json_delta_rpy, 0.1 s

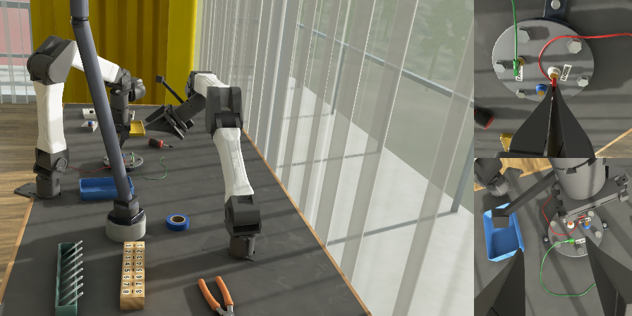R 350 145 172, -40 65 -65, 86 51 -2, 75. L 329 243 63, 19 13 -97, -56 83 1, 4. Camera -918 -594 690, 87 30 -39, 36 -93 10

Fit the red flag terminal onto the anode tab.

{"left": {"rotation": {"roll": 0.0, "pitch": 0.1, "yaw": 0.2}, "grip": 0.00}}
